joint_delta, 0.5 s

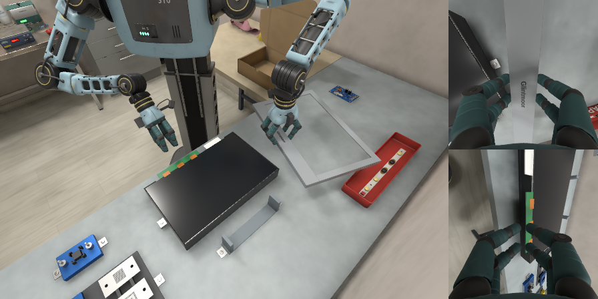R joints 31 38 -80 131 9 -62 42, 342 37 73, 46 52 -71, 48 53 70, 6, tips 18 -11 131, 19 11 131, -19 11 131, -19 -11 131. L joints 26 110 -57 136 80 -59 -28, 271 395 89, -3 5 -100, -45 89 5, 37, tips 19 27 131, 19 -26 131, -19 -26 131, -19 27 131. Torso joints 739. Base. Camera 814 309 645, -63 -12 -76, -14 99 -3

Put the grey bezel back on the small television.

R544518526491604483464501t500500500i500500500m500500500r500500500 L499285600489418310379485t500489497i500518495m500517495r500483495
